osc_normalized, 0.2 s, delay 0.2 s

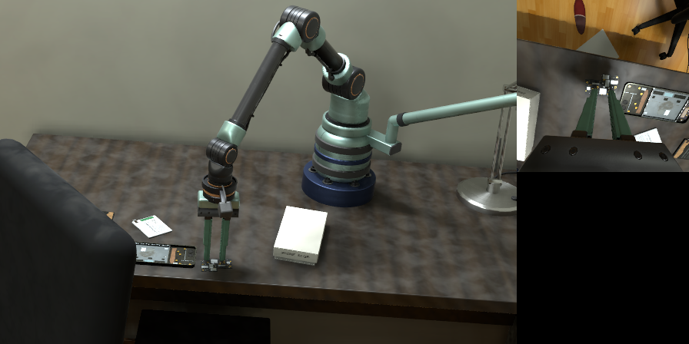R 448 50 20, 0 0 -100, 77 -64 0, 20. Camera 1483 1115 990, -65 -60 -46, -71 70 8

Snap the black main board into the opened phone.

[0.002, 0.001, -0.014, 0.000, 0.000, 0.000, 0.50]
